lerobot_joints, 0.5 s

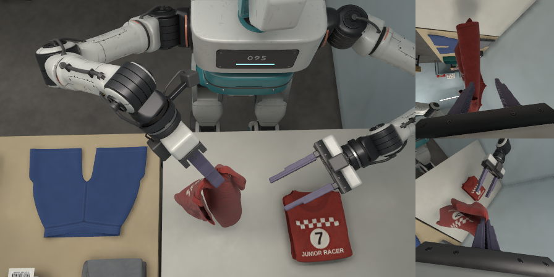R joints 128 41 -78 86 118 -87 108, 481 -108 528, 39 50 -77, 64 45 62, 3. L joints 82 64 -71 122 107 -27 -13, 484 50 372, 42 -87 -25, 90 44 -1, 60. Torso joints 343. Base. Camera 621 -116 1246, -29 -1 -96, 0 100 -1
{"right_j1.pos": 128.1, "right_j2.pos": 41.2, "right_j3.pos": -78.5, "right_j4.pos": 85.9, "right_j5.pos": 117.7, "right_j6.pos": -86.5, "right_j7.pos": 108.1, "right_grip.pos": 2, "left_j1.pos": 82.2, "left_j2.pos": 64.1, "left_j3.pos": -70.9, "left_j4.pos": 122.0, "left_j5.pos": 107.1, "left_j6.pos": -27.3, "left_j7.pos": -13.4, "left_grip.pos": 47, "t1.pos": 343.4, "forward.pos": 0.0, "left.pos": 0.0, "turn_left.pos": 0.0}

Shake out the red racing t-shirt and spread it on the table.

{"right_j1.pos": 125.4, "right_j2.pos": 43.5, "right_j3.pos": -75.8, "right_j4.pos": 85.7, "right_j5.pos": 122.4, "right_j6.pos": -87.0, "right_j7.pos": 93.1, "right_grip.pos": 1, "left_j1.pos": 75.3, "left_j2.pos": 64.9, "left_j3.pos": -64.3, "left_j4.pos": 118.8, "left_j5.pos": 121.7, "left_j6.pos": -31.4, "left_j7.pos": -31.1, "left_grip.pos": 47, "t1.pos": 343.5, "forward.pos": -0.1, "left.pos": 0.0, "turn_left.pos": 0.0}
